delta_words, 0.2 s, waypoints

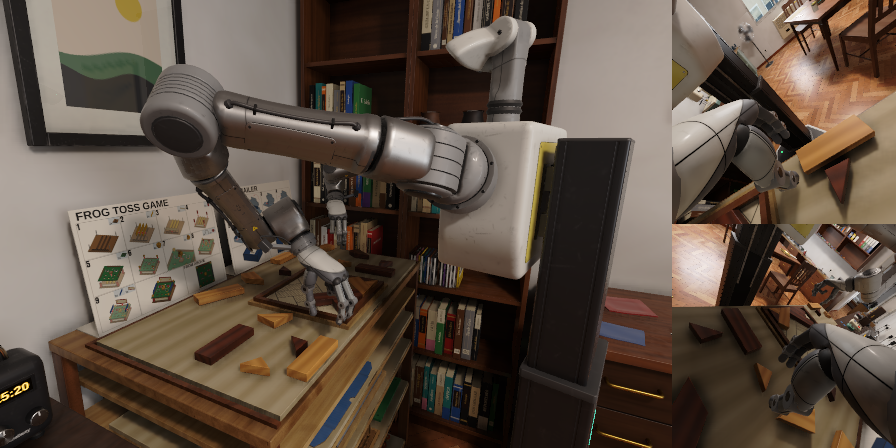R 21 342 1284, 0 100 -3, 6 -3 -100, 54, tips 13 16 134, 26 86 136, 7 86 135, -11 43 71. L -16 359 717, 3 100 -1, -90 3 44, 54, tips 13 -16 134, 26 -85 135, 7 -85 136, -11 -43 71. Base. Camera 449, 0 22 98, 100 -1 0

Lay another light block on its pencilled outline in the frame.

R down 1 away 2t500500500i500500500m500501500r500500500 L down 1 away 2 tipaway 0t500500500i500500500m500499500r500500500 B500500500
